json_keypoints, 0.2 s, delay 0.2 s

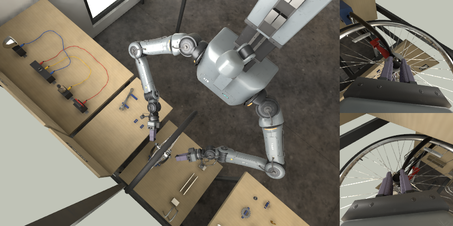R 467 -104 110, 68 57 -47, -57 0 -82, 23. L 452 105 121, 67 -58 -47, 57 -1 82, 23. Base. Camera 656 5 1458, -28 -10 -95, -65 75 11
{"right": {"points": [385.7, -172.3, 166.4, 478.9, -104.0, 127.8, 454.6, -103.8, 92.8]}, "left": {"points": [372.0, 174.9, 176.7, 464.4, 105.3, 138.2, 439.9, 105.5, 103.0]}, "base": [0.0, 0.0, 0.000]}

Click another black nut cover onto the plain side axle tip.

{"right": {"points": [393.4, -168.4, 160.4, 480.0, -99.9, 112.4, 468.6, -99.9, 96.0]}, "left": {"points": [372.1, 174.9, 176.7, 457.9, 105.3, 128.9, 446.5, 105.4, 112.5]}}
